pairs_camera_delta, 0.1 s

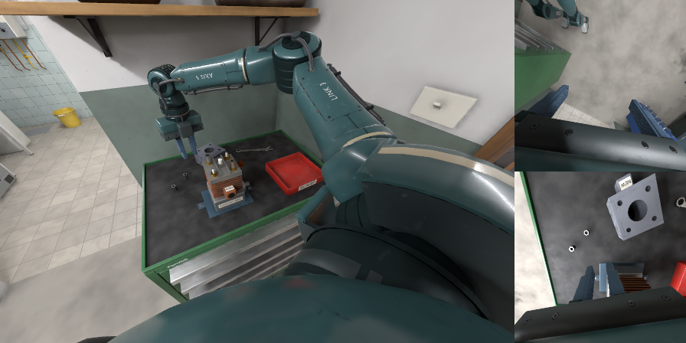R -217 -60 547, -1 74 67, 77 -42 47, 22. L -521 245 9, 0 75 67, -70 48 -53, 110. Base. Head -46 42. Camera 463, 0 -74 -67

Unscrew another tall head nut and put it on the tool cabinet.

R: position x=+29 y=-20 z=-38 rotation rx=-0.5 ry=+15.3 rz=+13.7 | base forward=+0 left=+0 turn_left=+0.0 | head pan=+0.1 tilt=+0.0
